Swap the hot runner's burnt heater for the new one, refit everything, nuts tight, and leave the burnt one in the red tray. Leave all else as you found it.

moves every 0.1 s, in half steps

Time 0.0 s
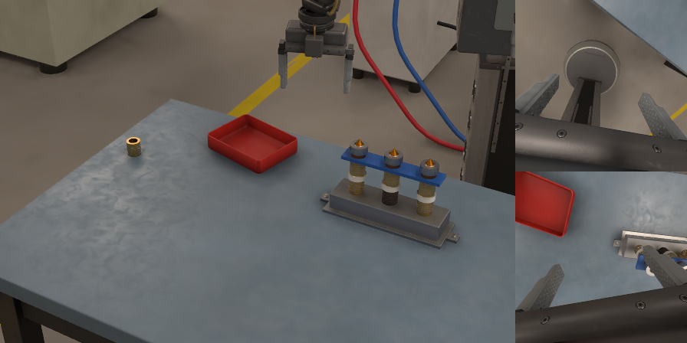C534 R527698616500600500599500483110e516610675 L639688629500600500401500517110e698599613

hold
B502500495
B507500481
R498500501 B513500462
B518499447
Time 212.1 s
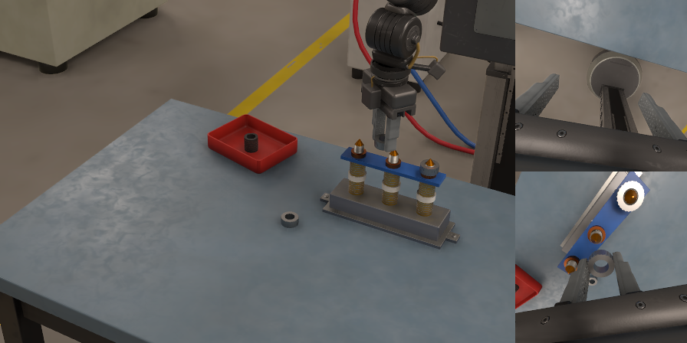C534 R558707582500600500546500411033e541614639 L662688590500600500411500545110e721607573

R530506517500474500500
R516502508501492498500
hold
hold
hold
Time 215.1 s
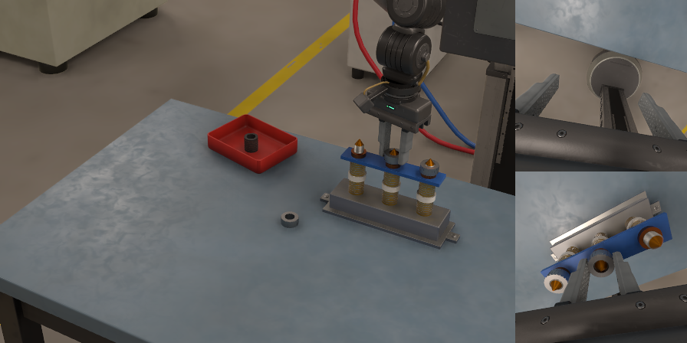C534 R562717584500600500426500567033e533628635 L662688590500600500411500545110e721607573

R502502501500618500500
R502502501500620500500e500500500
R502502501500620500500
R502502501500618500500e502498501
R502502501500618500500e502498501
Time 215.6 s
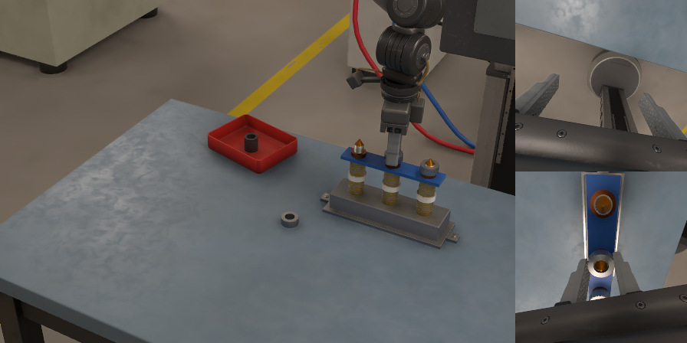C534 R562717584500600500535500594033e533629635 L662688590500600500411500545110e721607573

R502502501500618500500e500500500
R500502500500618500500e497502501
R500502500500620500500e498504499
R500502500500620500500e500500500
R500502500500618500500
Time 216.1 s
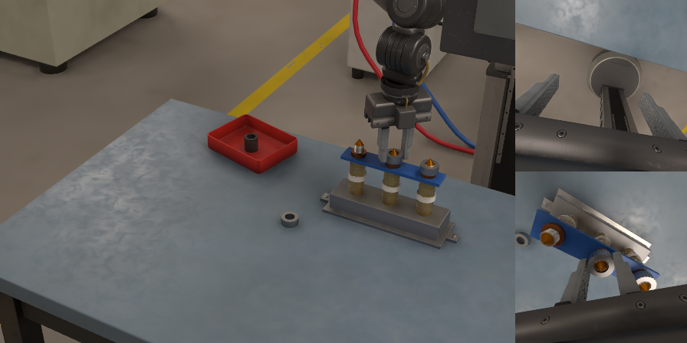C534 R562717584500600500599500513033e533629635 L662688590500600500411500545110e721607573

R500502500500608500510e494512498
R500502500500570500500
R500502500500528500500
hold
hold
hold
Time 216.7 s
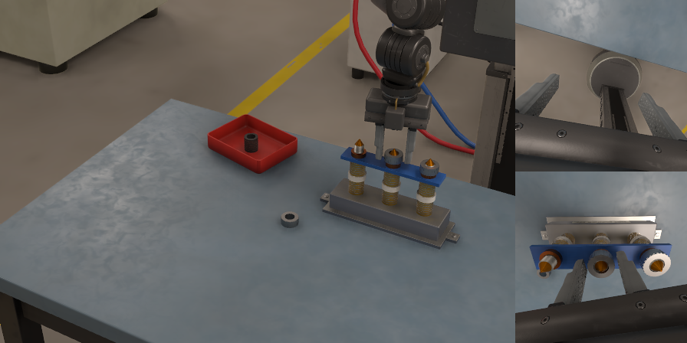C534 R562717584500600500596500471043e532630635 L662688590500600500411500545110e721607573

R500498500499452502500
R500498500499404502500
R502500501500382500500e512476503
R501500503500382500500
R500498500500380500500
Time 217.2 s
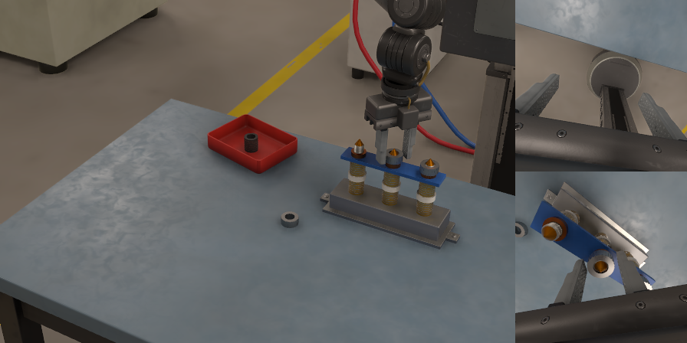C534 R563717584500600500593500536043e534626636 L662688590500600500411500545110e721607573

R500500500500380500500e515478503
R498500499500382500500
R500500500502382501500
R500498500500382500500e519476500
R500500500500382500500e511484502
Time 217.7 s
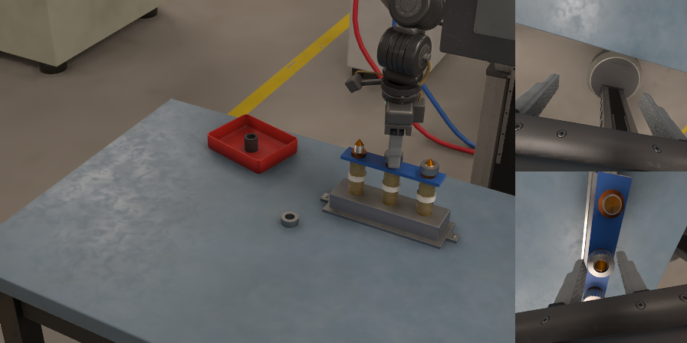C534 R563717584500600500502500600043e539621636 L662688590500600500411500545110e722607573

R499500502500382500500
R499500502500384500500e500500500
R500498500500384500500
R500500500500380500500e497502501
R502500501500382500500
